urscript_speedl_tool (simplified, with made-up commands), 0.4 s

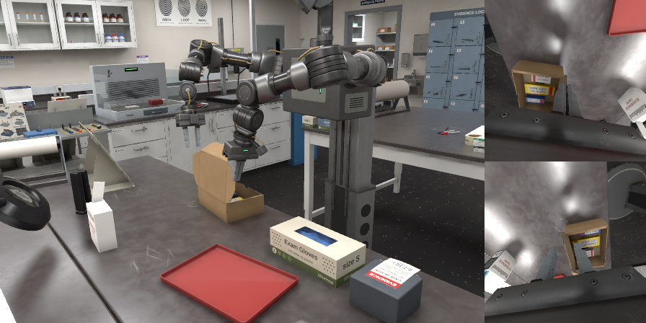R -212 350 1490, 6 97 -25, 86 8 50, 34. L -35 395 1191, -22 96 14, -85 -12 -51, 2. Base. Camera 582, -1 28 96, 100 4 0

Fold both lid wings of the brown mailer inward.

right: speedl(in_tool([0.001, -0.007, 0.035, -0.01, 0.00, -0.02]), a=5)
right: rq_move(176)
left: speedl(in_tool([0.000, 0.000, 0.000, 0.00, 0.00, 0.00]), a=5)
left: rq_move(255)
set_base([0.000, 0.000, 0.000])
